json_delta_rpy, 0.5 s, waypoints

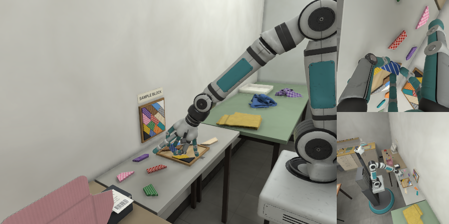R 542 89 94, 51 10 -85, 76 -52 39, 34, tips 0 -24 146, 106 -34 135, 15 20 146, -15 21 146, -104 -33 137. Base. Camera 48 778 542, 57 -76 -32, -81 -59 -4

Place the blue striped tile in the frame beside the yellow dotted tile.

{"arm": {"position": {"x": -15.0, "y": -65.0, "z": -25.9}, "rotation": {"roll": -14.3, "pitch": 15.3, "yaw": 26.2}, "grip": 0.12, "thumb": {"thumb_x": 0.0, "thumb_y": 2.8, "thumb_z": -1.1}, "index": {"index_x": -0.3, "index_y": 0.2, "index_z": 0.2}, "middle": {"middle_x": -2.4, "middle_y": -1.6, "middle_z": -1.0}, "ring": {"ring_x": 1.1, "ring_y": -1.2, "ring_z": -0.3}, "little": {"little_x": -4.4, "little_y": -1.4, "little_z": -3.9}}, "base": {"forward": -0.2, "left": 0.2, "turn_left": 0.0}}
